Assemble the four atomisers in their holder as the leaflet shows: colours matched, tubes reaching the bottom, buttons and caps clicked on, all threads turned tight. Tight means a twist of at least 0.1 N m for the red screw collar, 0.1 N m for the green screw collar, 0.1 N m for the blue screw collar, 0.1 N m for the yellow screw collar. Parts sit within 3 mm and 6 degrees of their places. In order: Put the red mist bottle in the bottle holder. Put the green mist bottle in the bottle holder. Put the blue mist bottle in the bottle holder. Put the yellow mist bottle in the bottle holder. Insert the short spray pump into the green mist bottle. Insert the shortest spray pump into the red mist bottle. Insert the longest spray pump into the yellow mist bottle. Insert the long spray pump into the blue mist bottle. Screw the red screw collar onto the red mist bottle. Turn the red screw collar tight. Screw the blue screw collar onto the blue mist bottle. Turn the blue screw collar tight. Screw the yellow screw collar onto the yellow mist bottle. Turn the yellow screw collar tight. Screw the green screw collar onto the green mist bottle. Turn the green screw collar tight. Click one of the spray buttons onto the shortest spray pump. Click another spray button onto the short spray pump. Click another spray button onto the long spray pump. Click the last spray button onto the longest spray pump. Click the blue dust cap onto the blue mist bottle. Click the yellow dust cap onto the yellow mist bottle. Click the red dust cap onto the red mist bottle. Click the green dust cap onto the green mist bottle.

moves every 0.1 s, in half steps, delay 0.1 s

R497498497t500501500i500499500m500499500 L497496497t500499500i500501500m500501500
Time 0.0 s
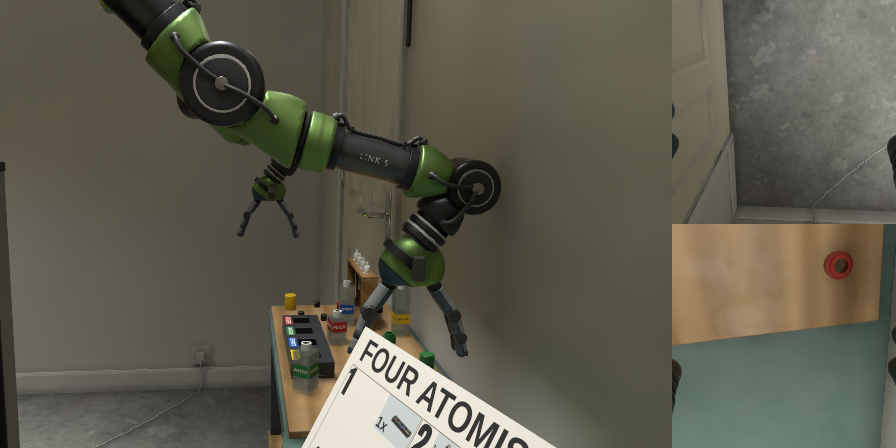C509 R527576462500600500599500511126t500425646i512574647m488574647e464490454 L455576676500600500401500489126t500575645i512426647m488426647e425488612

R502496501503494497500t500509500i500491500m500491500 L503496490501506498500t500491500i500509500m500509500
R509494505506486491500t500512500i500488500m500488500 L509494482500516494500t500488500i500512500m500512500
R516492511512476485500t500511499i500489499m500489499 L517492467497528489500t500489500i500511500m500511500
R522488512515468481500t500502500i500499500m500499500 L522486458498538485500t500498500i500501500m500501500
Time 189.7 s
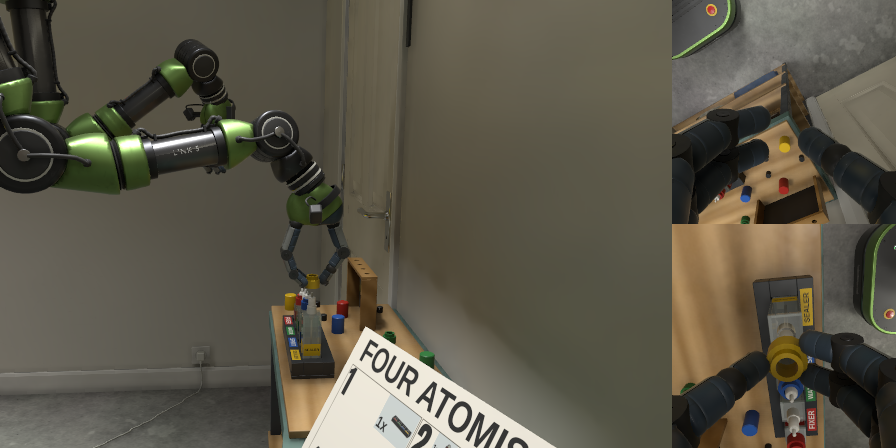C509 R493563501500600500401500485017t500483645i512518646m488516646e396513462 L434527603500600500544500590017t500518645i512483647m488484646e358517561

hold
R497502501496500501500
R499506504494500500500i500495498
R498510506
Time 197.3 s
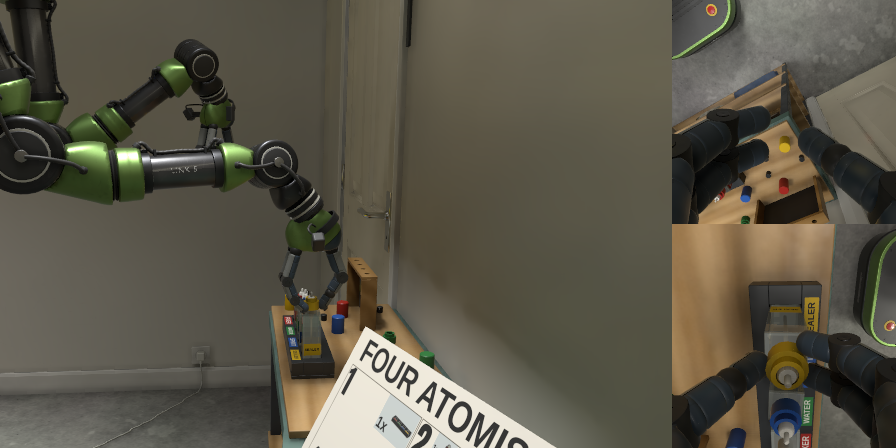C509 R492573501501600500403501477017t500482645i512516646m488517646e396513462 L434527603500600500544500590017t500518645i512483647m488484646e358517561

R499498497500594500500
R499498497500614500500t500509497
R501498498501620498500
R500498500501622498500m500492497
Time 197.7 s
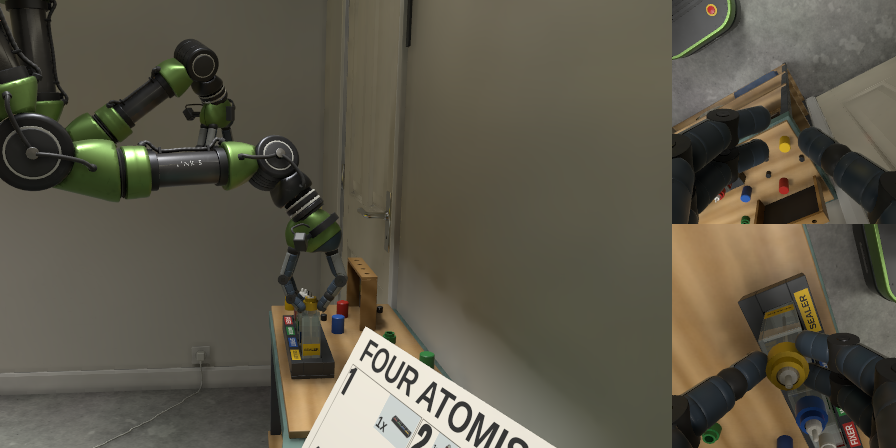C509 R492573501500600500401500513016t500483645i512516646m488517646e398512465 L434527603500600500544500590017t500518645i512483647m488484646e358517561

R498498499500622500500
R498498499500622500500
R499498497498622499500
R499496497498622499500
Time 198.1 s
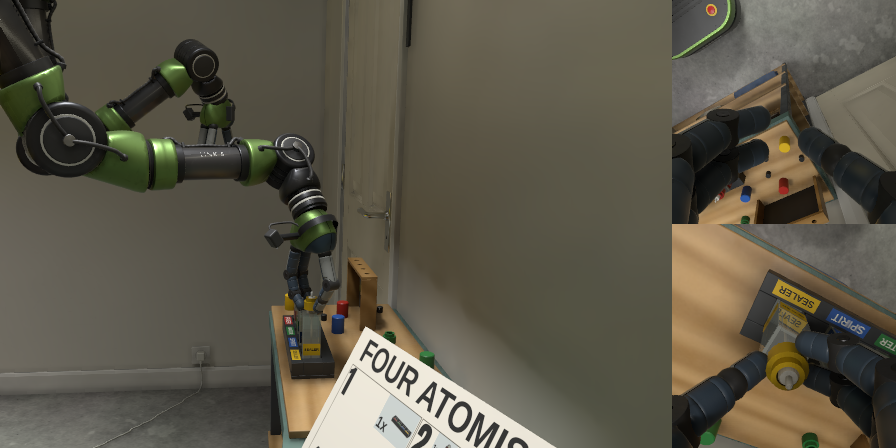C509 R492574501500600501442499581016t500483645i512516646m488517646e407508472 L434527603500600500544500590017t500518645i512483647m488484646e358517561

R496496499499622502500
R496498499501622503500
R497496497499600502500
R497496497499562502500
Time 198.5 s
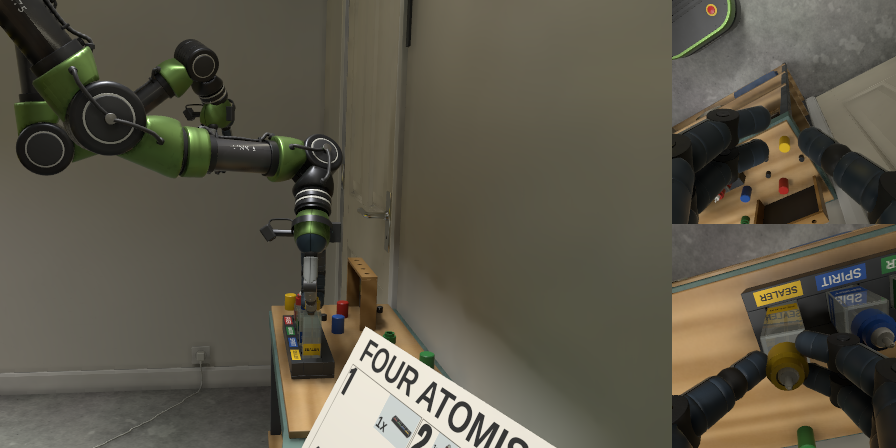C509 R492574501501600500511499599016t500483645i512516646m488517646e419500477 L434527603500600500544500590017t500518645i512483647m488484646e358517561

hold
hold
hold
hold
